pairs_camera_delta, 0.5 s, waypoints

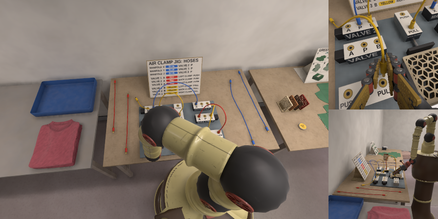R -24 146 1064, 12 -27 96, 99 13 -8, 15. Base. Camera 1108, 0 -51 -86

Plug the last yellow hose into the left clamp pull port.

position x=-5 y=+22 z=+20 grip=-15 | base forward=+0 left=+0 turn_left=+0.0
